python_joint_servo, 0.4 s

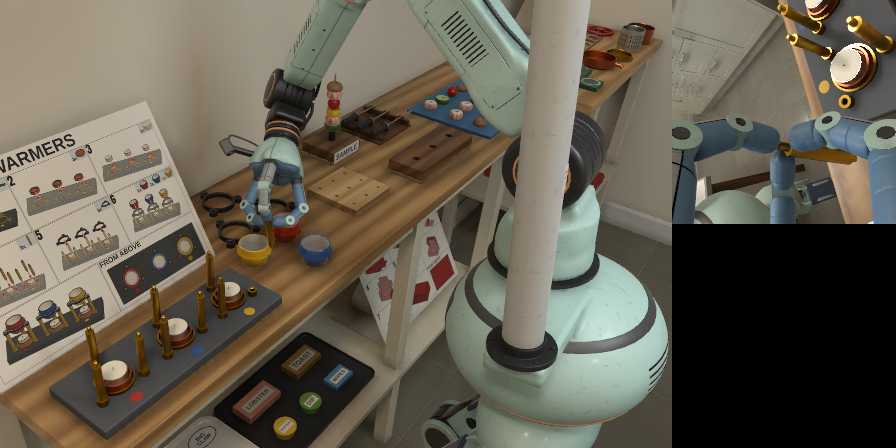R joints -2 34 110 50 72 32, 347 194 138, -41 72 -56, 19 -53 -83, 10, tips 0 -12 131, 11 6 132, -12 6 132. Torso joints 284. Base. Camera -229 873 737, 45 -70 -55, -81 -58 6
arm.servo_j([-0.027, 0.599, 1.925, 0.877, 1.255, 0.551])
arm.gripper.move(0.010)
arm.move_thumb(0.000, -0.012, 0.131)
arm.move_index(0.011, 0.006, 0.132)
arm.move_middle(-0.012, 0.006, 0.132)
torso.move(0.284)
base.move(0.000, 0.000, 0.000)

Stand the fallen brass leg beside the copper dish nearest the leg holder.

arm.servo_j([-0.022, 0.718, 1.992, 1.184, 1.317, 0.396])
arm.gripper.move(0.000)
arm.move_thumb(0.000, -0.011, 0.130)
arm.move_index(0.006, 0.004, 0.128)
arm.move_middle(-0.007, 0.004, 0.129)
